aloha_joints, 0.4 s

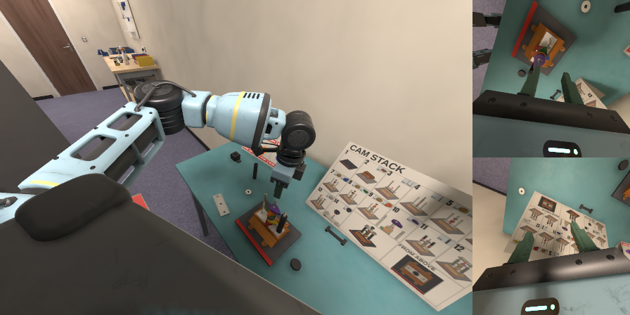R joints 121 58 -99 98 -77 98 -150, 445 -345 319, 0 0 -100, -18 98 0, 70. L joints 108 22 -100 98 97 -82 -20, 433 59 205, 0 0 -100, 100 -8 0, 41. Torso joints 512. Base. Camera 94 39 597, 68 35 -65, 46 -89 0
[1.880, 0.379, -1.742, 1.714, 1.699, -1.436, -0.341, 0.37, 2.114, 1.014, -1.728, 1.719, -1.339, 1.719, -2.613, 0.63, 0.512, 0.000, 0.000, 0.000]

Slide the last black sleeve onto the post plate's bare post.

[1.857, 0.435, -1.743, 1.402, 1.714, -1.473, -0.203, 0.43, 2.113, 1.013, -1.729, 1.717, -1.339, 1.718, -2.614, 0.63, 0.513, 0.000, 0.000, 0.000]
